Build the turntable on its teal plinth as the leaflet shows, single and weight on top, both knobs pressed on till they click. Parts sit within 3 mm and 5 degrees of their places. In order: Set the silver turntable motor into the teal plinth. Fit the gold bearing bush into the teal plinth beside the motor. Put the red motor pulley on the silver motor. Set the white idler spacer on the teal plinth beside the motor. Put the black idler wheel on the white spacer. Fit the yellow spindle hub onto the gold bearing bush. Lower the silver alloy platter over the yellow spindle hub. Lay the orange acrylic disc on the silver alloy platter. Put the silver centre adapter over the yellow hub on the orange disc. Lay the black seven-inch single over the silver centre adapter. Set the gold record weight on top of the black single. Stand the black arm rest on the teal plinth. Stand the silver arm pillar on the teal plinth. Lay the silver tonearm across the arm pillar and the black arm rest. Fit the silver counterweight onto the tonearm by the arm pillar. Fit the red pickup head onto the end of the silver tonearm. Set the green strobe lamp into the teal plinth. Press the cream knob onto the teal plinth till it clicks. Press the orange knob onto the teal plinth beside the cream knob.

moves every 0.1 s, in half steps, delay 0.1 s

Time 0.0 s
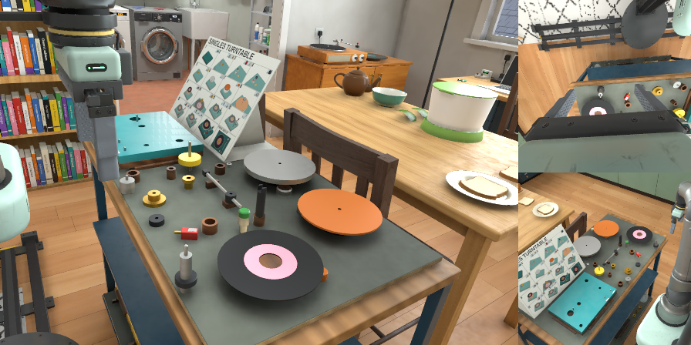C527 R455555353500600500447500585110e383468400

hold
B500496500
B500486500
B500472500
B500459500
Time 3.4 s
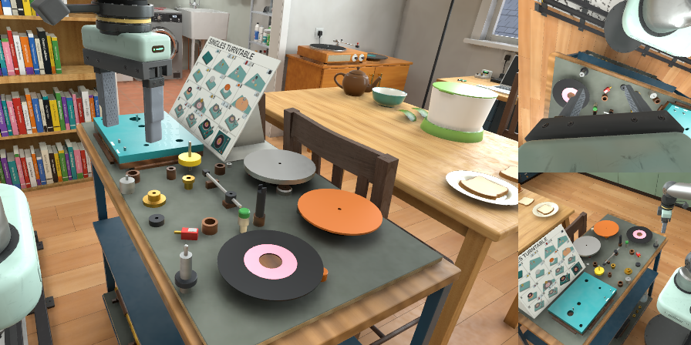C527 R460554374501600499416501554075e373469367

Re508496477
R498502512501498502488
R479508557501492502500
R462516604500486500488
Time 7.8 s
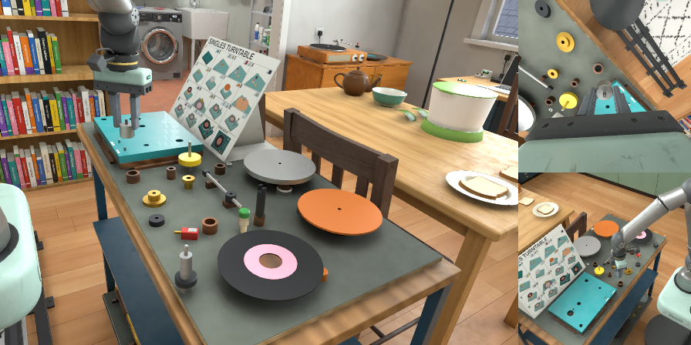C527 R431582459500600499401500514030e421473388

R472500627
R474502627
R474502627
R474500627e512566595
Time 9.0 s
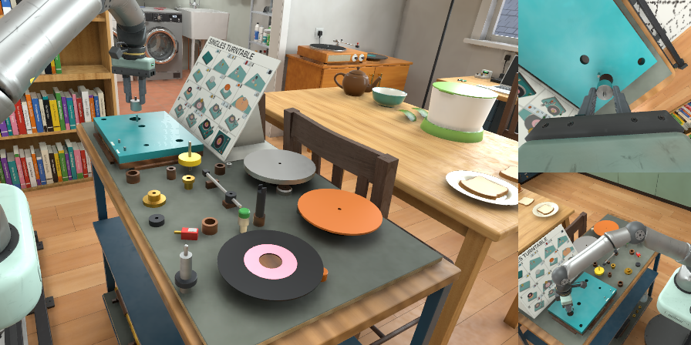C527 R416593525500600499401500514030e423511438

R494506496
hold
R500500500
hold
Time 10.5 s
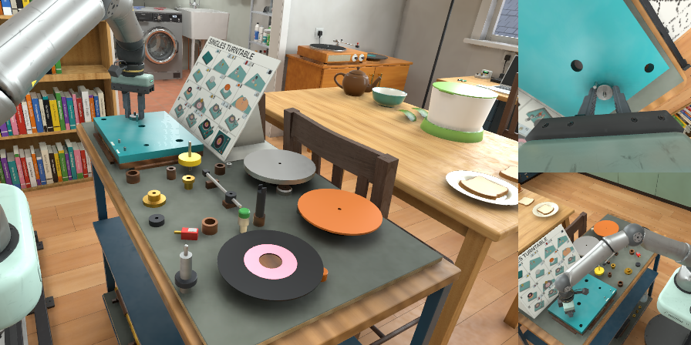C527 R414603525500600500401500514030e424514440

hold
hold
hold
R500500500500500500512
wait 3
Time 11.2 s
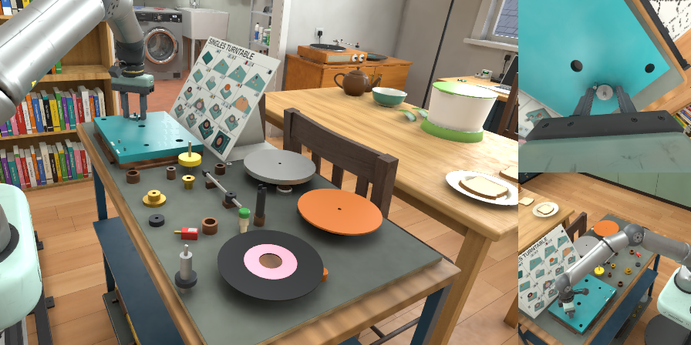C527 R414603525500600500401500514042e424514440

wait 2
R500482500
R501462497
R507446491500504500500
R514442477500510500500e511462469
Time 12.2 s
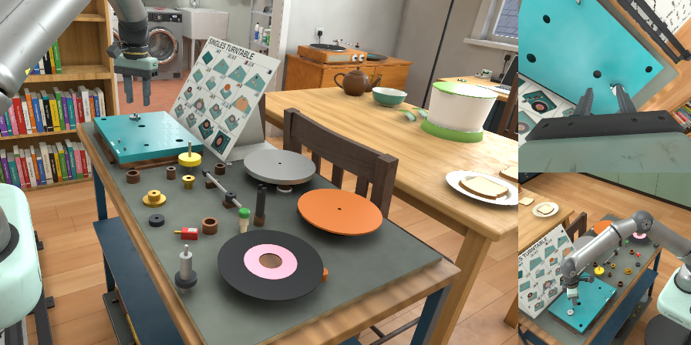C527 R422587513500600500405500530042e428499427

R574504388498530501500
R574514388500526500500
R572518389500524500500
R572518389498524501500e511468430
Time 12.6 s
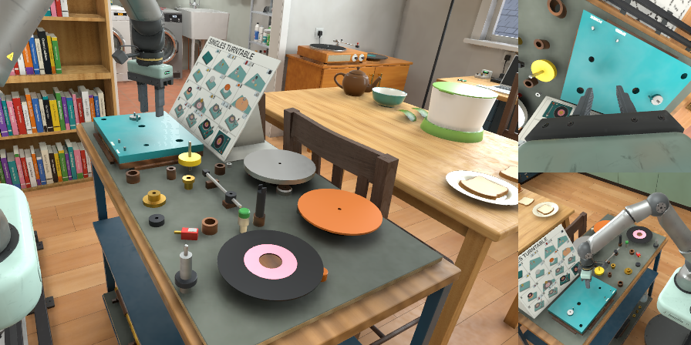C527 R438587488500600501414500551042e431486409

R572518389498526501500e511474434
R573520390498526501500
R570526394500530500500
R565532398500534500500
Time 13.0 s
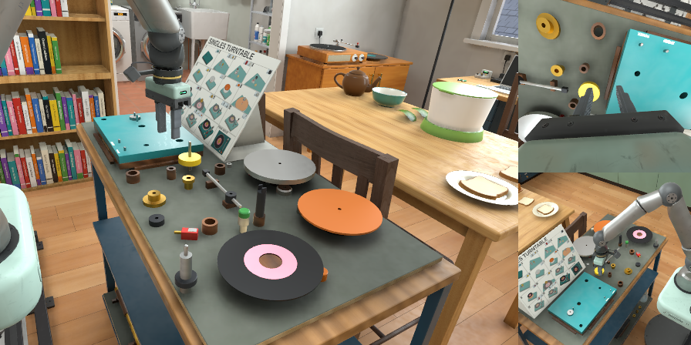C527 R456592461500600500428499569042e433479391

R554530414498532501500
R542526436497526499500
R528516460499518498500
R515508478500510500500
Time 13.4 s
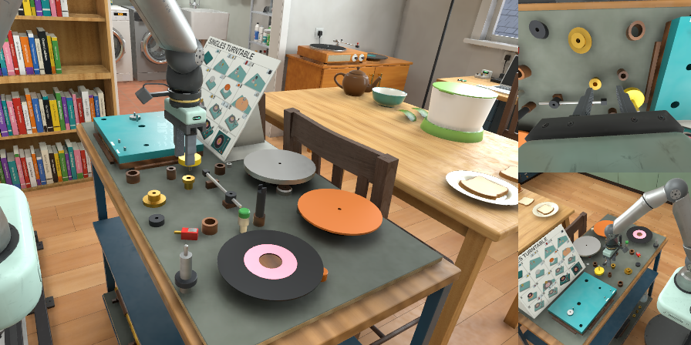C527 R467599444500600500445500583042e434478387

R507504491
hold
hold
hold
R500500500
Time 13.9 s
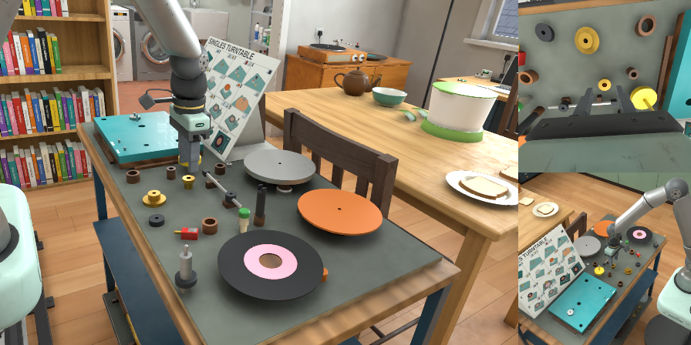C527 R468599442500600500447500585042e434478386

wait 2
R500516500
R500534500
R500542500
R500536500
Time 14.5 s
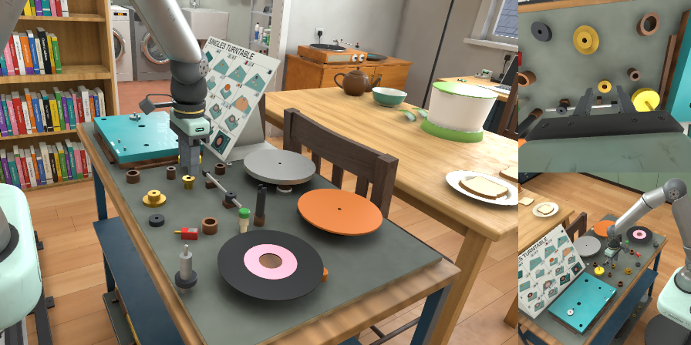C527 R468604442500600500447500585042e437480389

R500522500
hold
hold
R500500500500500500460
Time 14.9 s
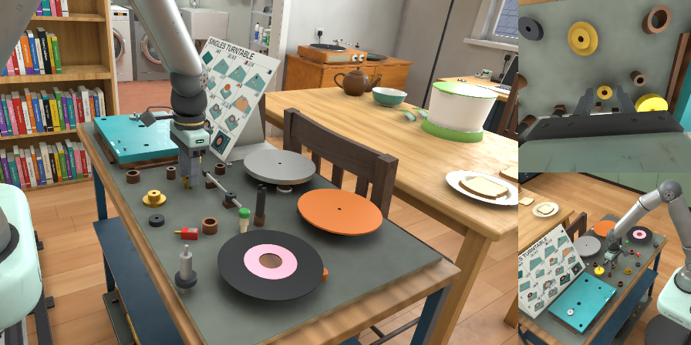C527 R468608442500600500447500585042e439481390

R500500500500500500460
R500500500500500500466
hold
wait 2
R499484503
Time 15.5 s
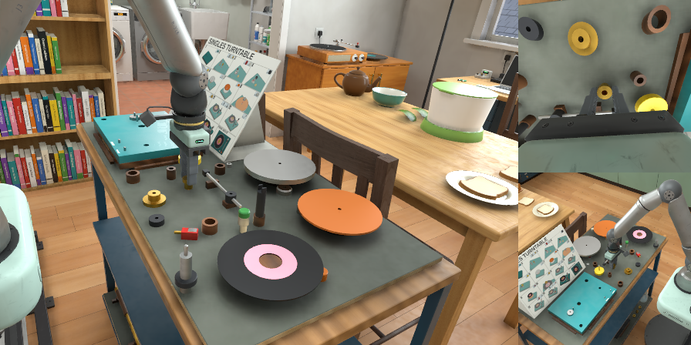C527 R468608442500600500447500585027e439481390

R495466509
R482450525
R469442548
R451452573
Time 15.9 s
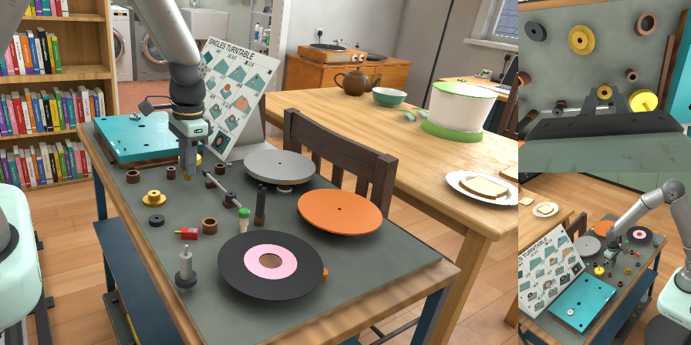C527 R466600446500600500447500585027e433478389

R439468591
R433480603e494514546
R431484604
R431486604
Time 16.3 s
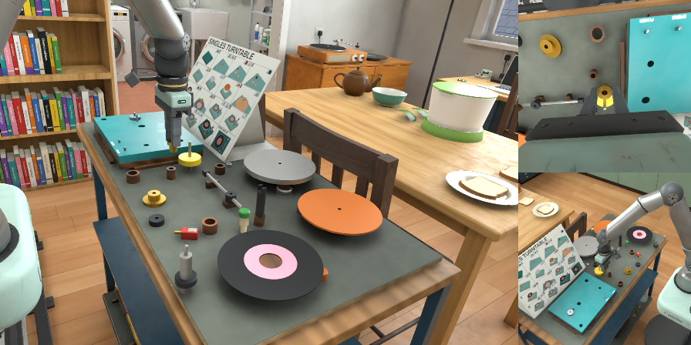C527 R452593466500600500447500585027e431481399

R431488604
R433488603
R432488601
R433496598
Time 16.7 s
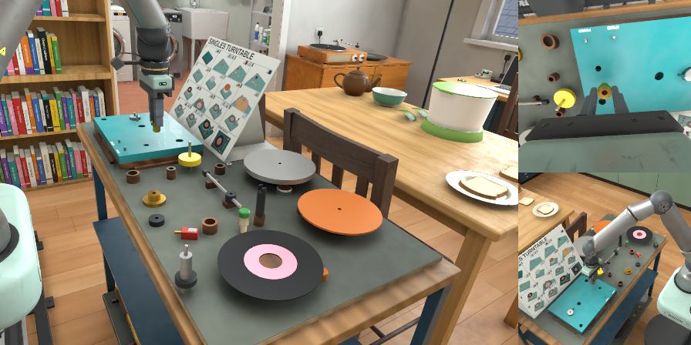C527 R437590489500600499447500585027e427487413

R437506592
R453518573
R467528551
R482526529
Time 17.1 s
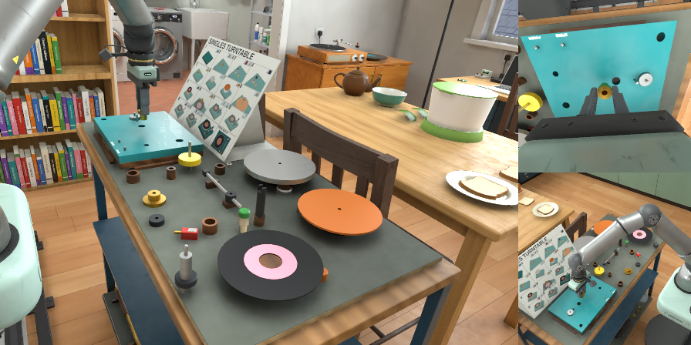C527 R425592507500600499447500585027e424497426

R489516516
hold
hold
R500500500
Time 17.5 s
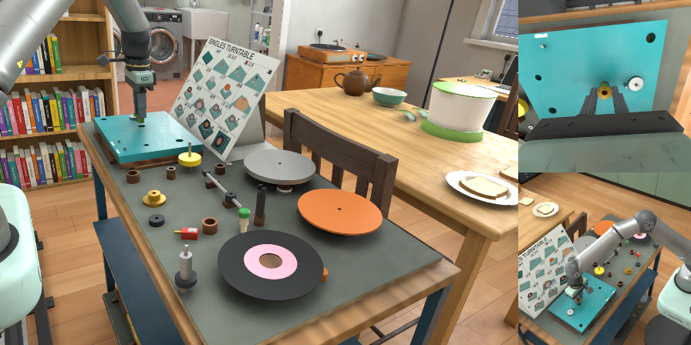C527 R423596510500600500447500585027e423499428

R500500500
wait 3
R500510500
R503518501e511510504
R501524502
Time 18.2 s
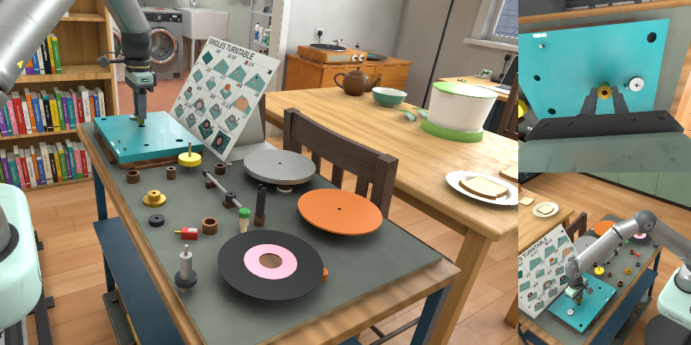C527 R423598510500600500447500585027e424500429

R500524500
R500522500
R500520500
R500512500
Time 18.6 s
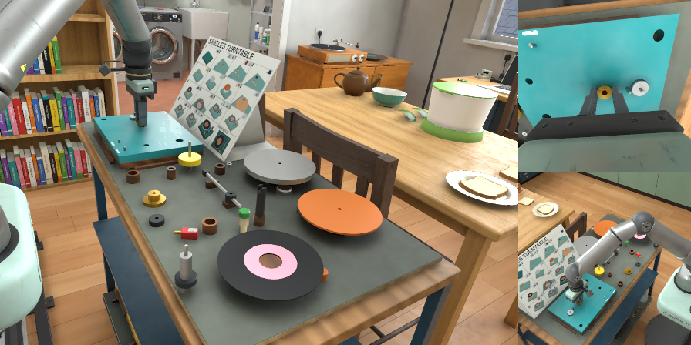C527 R423603510500600500447500585027e425502430

hold
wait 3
R500502500500500500511
hold
hold
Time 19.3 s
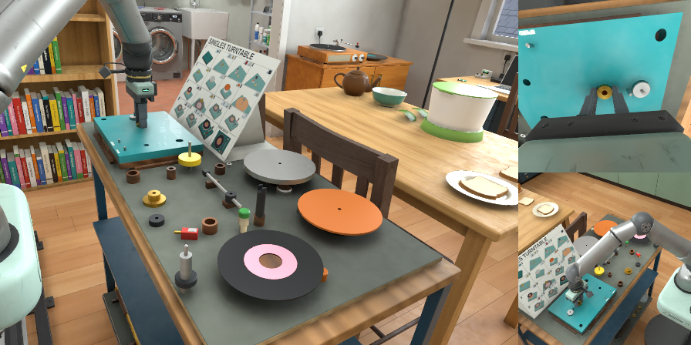C527 R423603510500600500447500585027e425502431

hold
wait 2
R500480500
R502458499
R508434494500502500500
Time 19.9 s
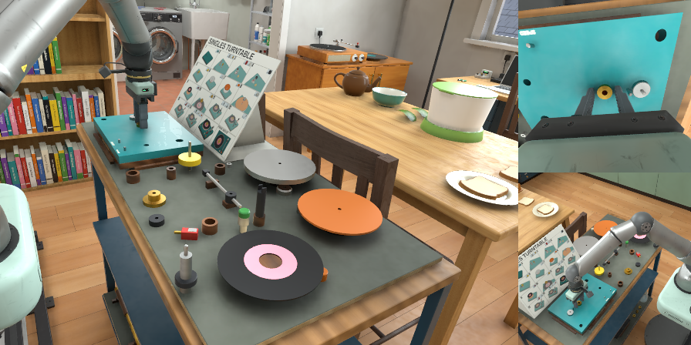C527 R423602511500600500447500585038e425501430

R522424486499506503492
R558450462497516508500
R596488439496526511491
R615506429494530511500
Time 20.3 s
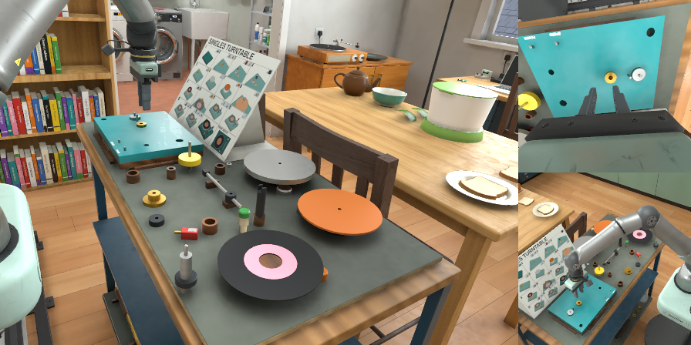C527 R429588506497600499452499588030e426495423

R614508427494530511493
R614510427496530511500
R613510428497530512493e558504458
R612510430497530512500e561512459
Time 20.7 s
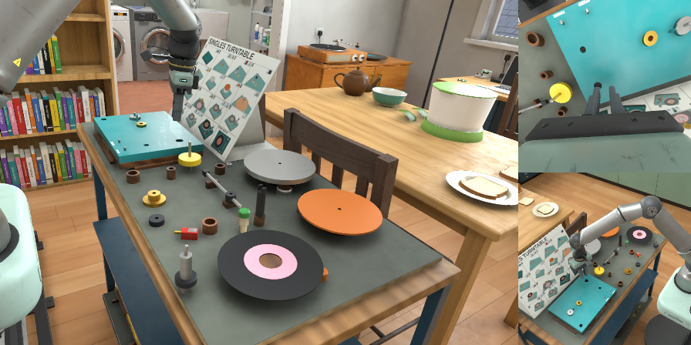C527 R455590490488599498474499596016e437493414

R615510429497530512500
R612510430498530512500
R607512434500528511491
R583526449499522509500
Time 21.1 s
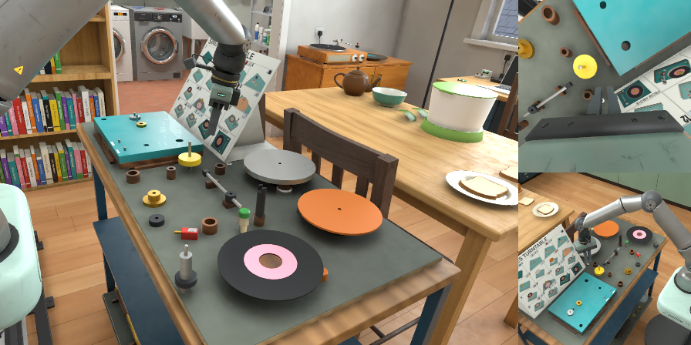C527 R483592473478597500499500600000e453497403

R553540466500514504500
R528538484
R508526494500502500500
R500512500
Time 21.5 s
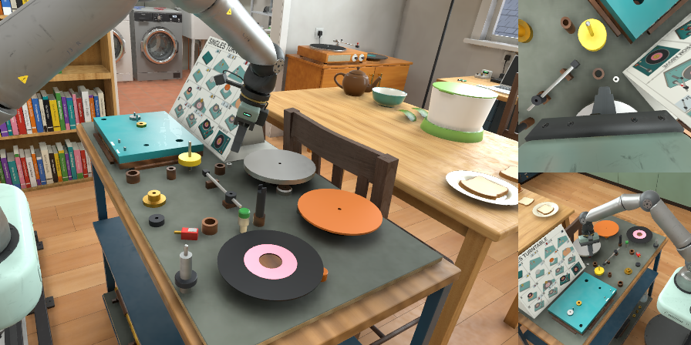C527 R493599467474597503508500600000e458502402

hold
R500500500
hold
hold
hold
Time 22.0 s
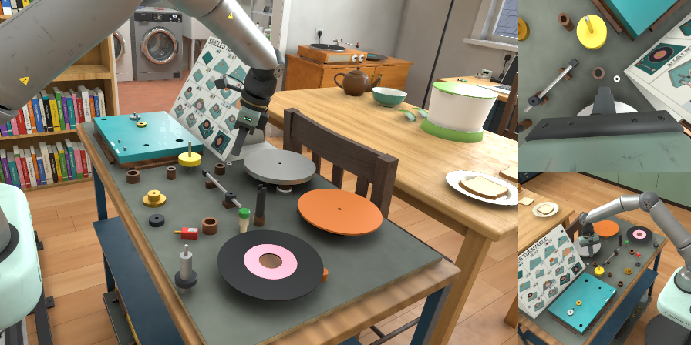C527 R493600467474597503509500600000e458502402

hold
hold
R499500503
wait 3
R500514500
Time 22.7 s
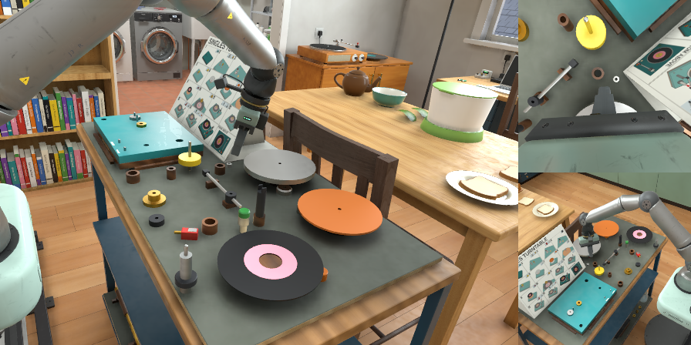C527 R493600467474597503509500600000e458502402

R500530500
R504536500
R511530500
R518518497
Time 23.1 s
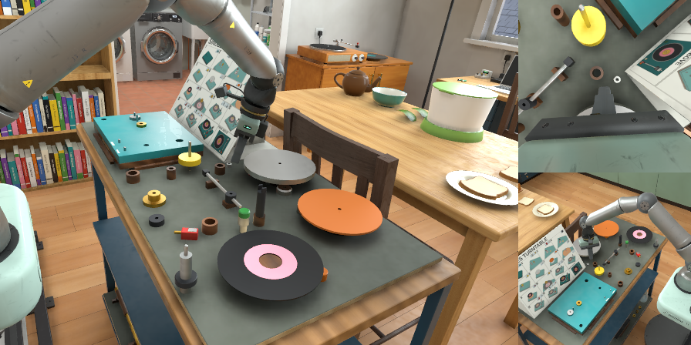C527 R494606467474597502509500600000e460505403

R523506497
R525500498
R529502496
R531502496
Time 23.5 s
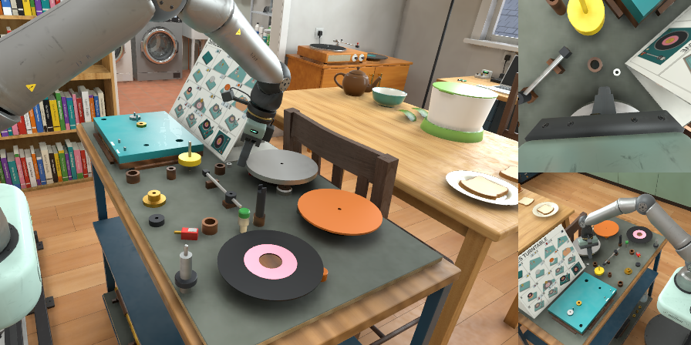C527 R498608467474597502508500600000e462508404

R527502497
R523500499
R523500497
R514500498
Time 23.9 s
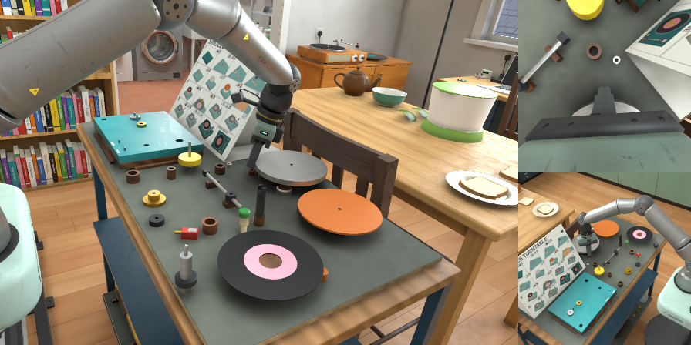C527 R504608466474597502509500600000e465511404

hold
hold
R497486499
R494470501499500498510
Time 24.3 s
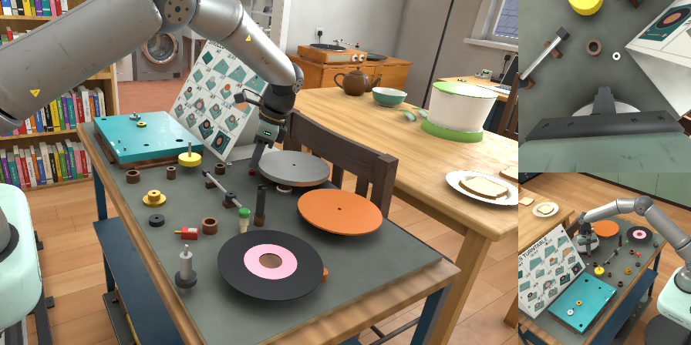C527 R505608466474597502509500600000e465512404

R492458501499502492507
R492462501498504481521
R496494500497506473500
R500524500496506469500
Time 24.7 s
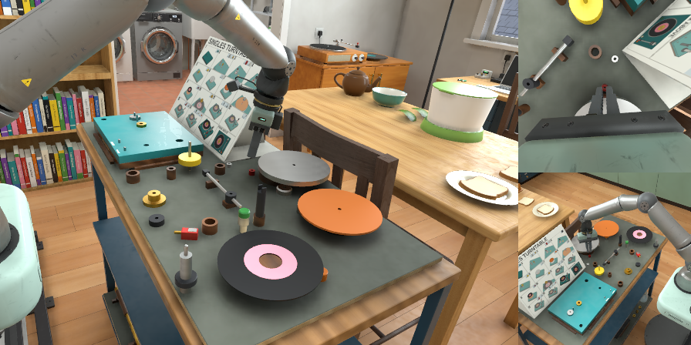C527 R503601466487599502512500599031e457502404

R503524501496504476500
R502506499498502486500
R502500499499502494500
hold
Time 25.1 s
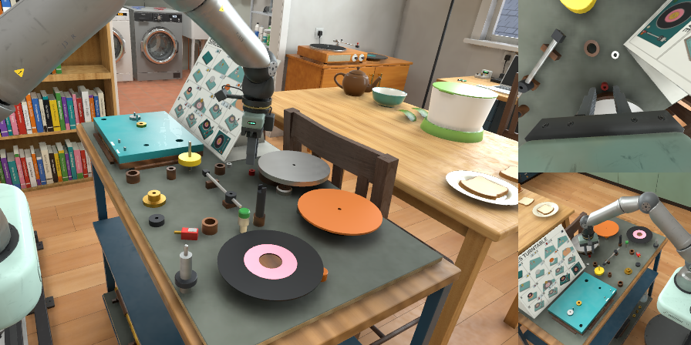C527 R504604466500600500514500599031e453500406

hold
hold
hold
R500518500e509508501
R500536500e514516503
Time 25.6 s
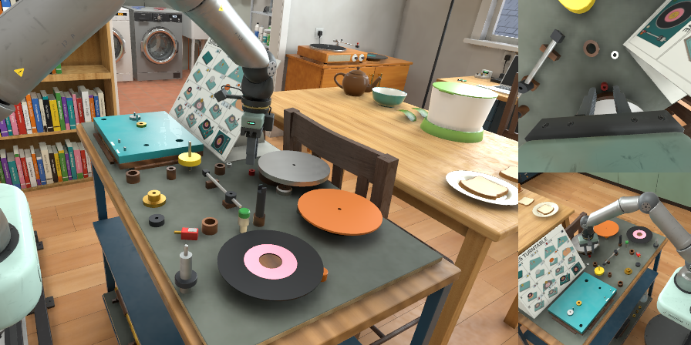C527 R504605466500600500514500599031e454500406

R500542500
R500534500
R500522500
hold
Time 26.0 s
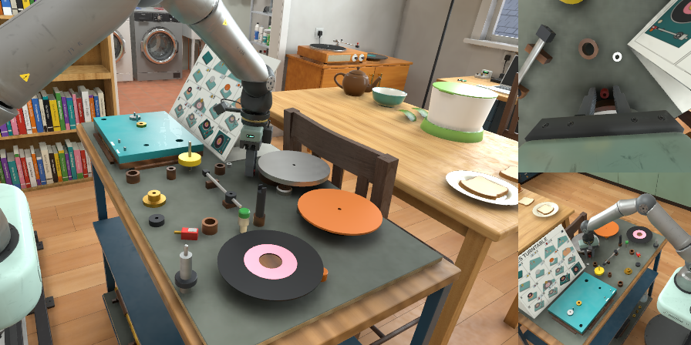C527 R504612466499600500514500599031e456503407

hold
R500498500500500500469
hold
hold
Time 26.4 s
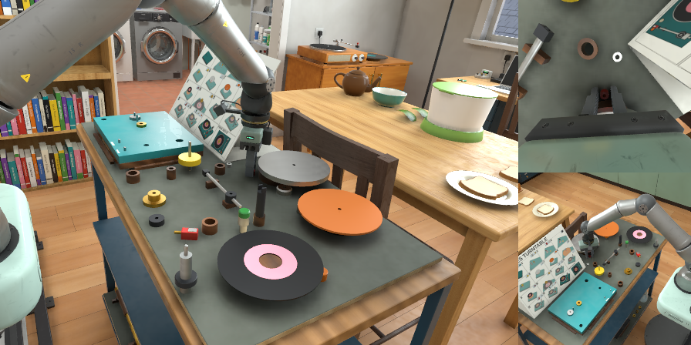C527 R504613466500600500514500599015e456504408

hold
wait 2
R500482500
R500460500
R500440500
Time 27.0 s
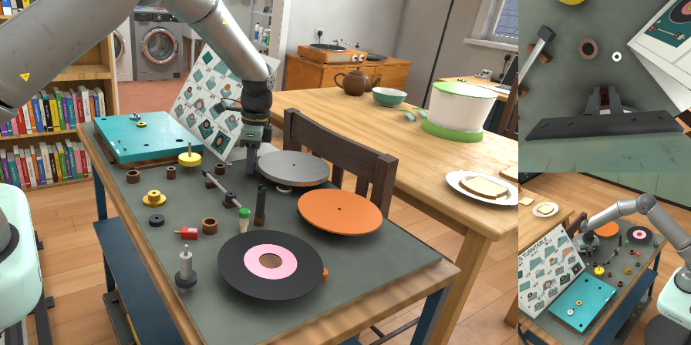C527 R504608466500600500514500599014e455502407

R494428502
R469424520
R439430541
R411458560
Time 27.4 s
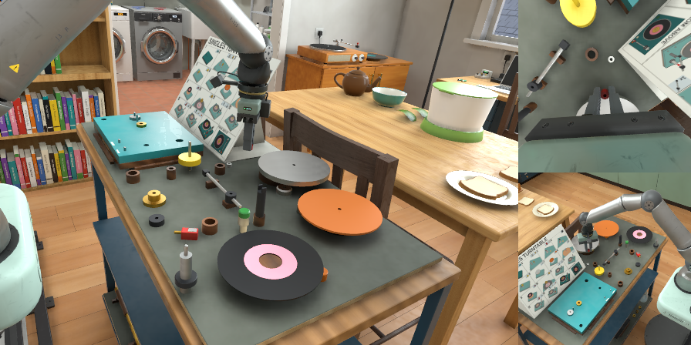C527 R499594469500600500514500599014e450496405

R393484570
R385496576
R385496576e459498535
R385494576e460502534
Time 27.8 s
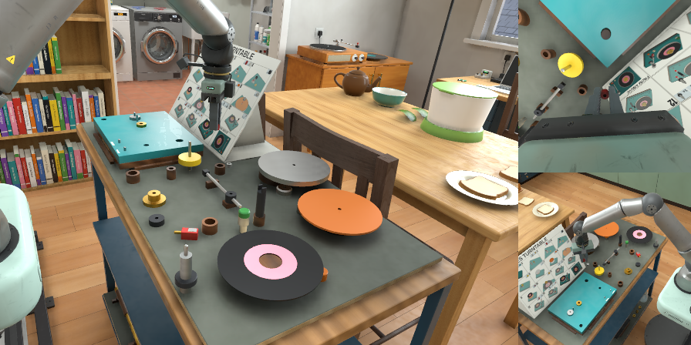C527 R475590485500600500514500599014e439492411

R385494576
R383496577
R385496576
R385496576
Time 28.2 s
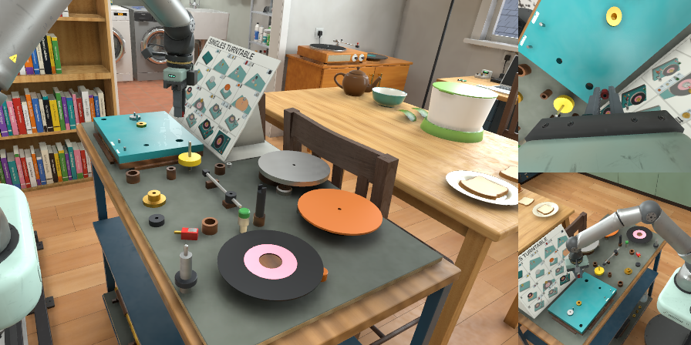C527 R446589503500600500514500599014e427495423

R385496576
R385496576
R391500571
R415516556
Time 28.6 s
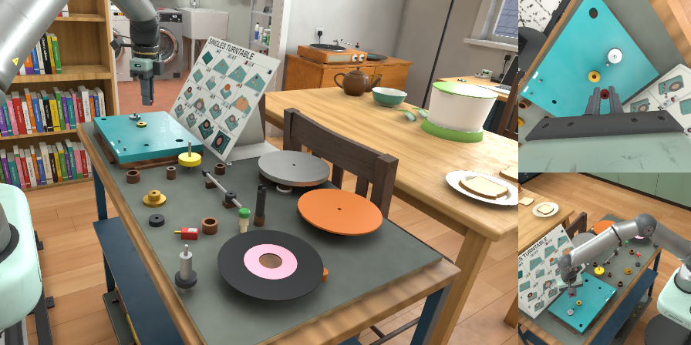C527 R424588518500600500514500599014e419500431

R444534537
R471534519
R488524507
R498512501
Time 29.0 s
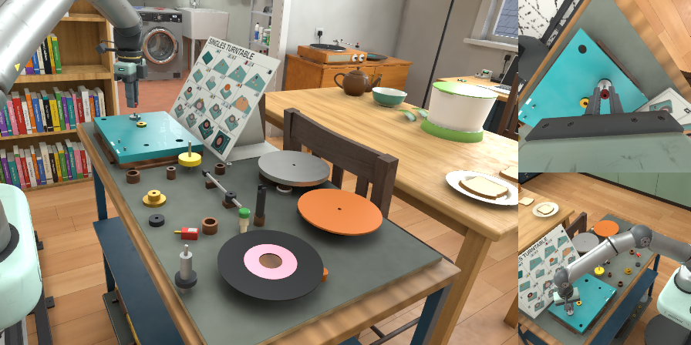C527 R413595525500600500514500599014e412507439

hold
hold
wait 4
R500508500
R500516500
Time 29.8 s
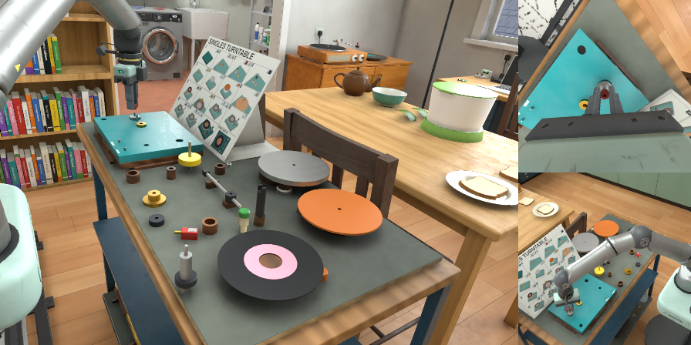C527 R413595525500600500514500599014e412508439

R500518500
R502516499
R502518499
R502522499
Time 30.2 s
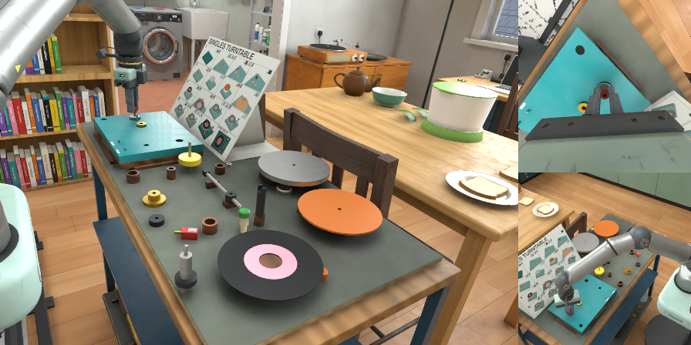C527 R413597525500600501514499599014e412508440

R500524500
hold
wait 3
R502512499e511504500
R502500499
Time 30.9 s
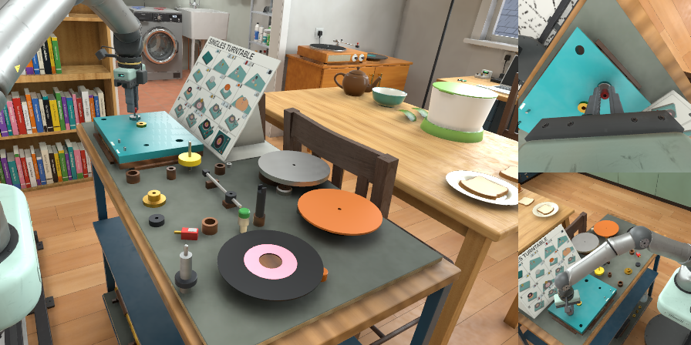C527 R413597525500600500514500599014e413509440

R502492499
R500486500
hold
R498496501
